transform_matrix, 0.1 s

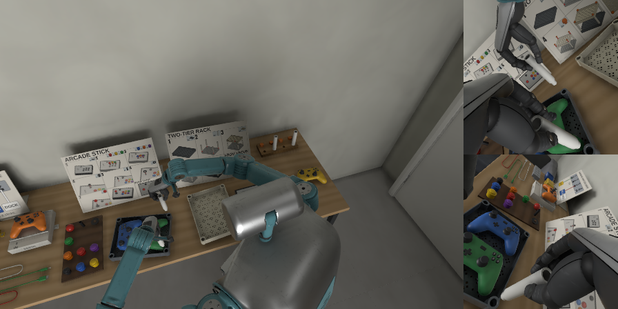R 604 37 190, 1 0 -100, 81 59 1, 13, tips 16 33 124, 21 62 125, 4 60 125. L 486 159 193, 1 -3 -100, -83 55 -2, 12, tips 15 -29 125, 21 -57 126, 4 -56 125. Base. Camera -68 317 1207, 44 -49 -75, -77 -64 -3
right matrix: -0.587 0.810 0.015 0.604 0.810 0.587 -0.001 0.037 -0.009 0.011 -1.000 0.190; gripper: 0.013; thumb: 0.016 0.033 0.124; index: 0.021 0.062 0.125; middle: 0.004 0.060 0.125
left matrix: -0.555 -0.832 0.006 0.486 -0.832 0.555 -0.029 0.159 0.021 -0.021 -1.000 0.193; gripper: 0.012; thumb: 0.015 -0.029 0.125; index: 0.021 -0.057 0.126; middle: 0.004 -0.056 0.125
base: 0.000 0.000 0.000

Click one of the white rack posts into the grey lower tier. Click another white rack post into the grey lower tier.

right matrix: -0.586 0.810 0.015 0.605 0.810 0.586 0.001 0.036 -0.008 0.012 -1.000 0.168; gripper: 0.000; thumb: 0.016 0.046 0.120; index: 0.021 0.054 0.122; middle: 0.004 0.055 0.123
left matrix: -0.555 -0.832 0.000 0.484 -0.831 0.555 -0.036 0.159 0.030 -0.020 -0.999 0.172; gripper: 0.000; thumb: 0.019 -0.050 0.118; index: 0.019 -0.038 0.118; middle: 0.005 -0.053 0.124
